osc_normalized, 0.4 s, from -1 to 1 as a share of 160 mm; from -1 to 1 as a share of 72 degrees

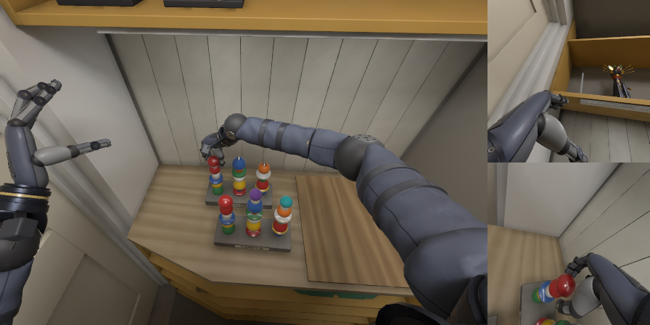R 674 -52 216, -1 -1 -100, 83 55 -1, 50, tips 15 14 125, 24 79 125, 6 79 125, -10 41 60, -22 40 55. L 517 183 554, 72 -69 -3, -41 -39 -82, 96, tips 15 12 123, 21 -106 124, 4 -106 125, -13 -107 122, -28 -104 102. Camera 127 -20 788, 66 -17 -73, -25 -97 0

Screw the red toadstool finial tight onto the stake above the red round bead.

[0.010, -0.004, -0.002, 0.000, 0.000, 0.385, -0.06, 0.000, 0.000, 0.000, 0.000, 0.000, 0.000, 0.007, 0.008, 0.000, 0.000, 0.000, 0.026, 0.005, -0.005, 0.022, 0.000, 0.000, 0.000, 0.000, 0.000, 0.000, -1.00, 0.000, 0.000, 0.000, 0.000, 0.000, 0.000, 0.000, 0.000, 0.000, 0.000, 0.000, 0.000, 0.000, 0.000, 0.000]
